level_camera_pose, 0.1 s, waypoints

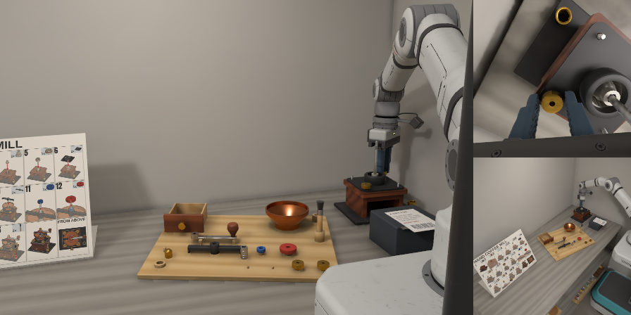R 399 381 1246, -2 100 -3, -63 -4 -78, 30. Base. Camera 488, -1 26 97, 100 3 0
R600595561498600497437496422030 B500500500

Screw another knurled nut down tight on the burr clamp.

R600595562498600497481497402030
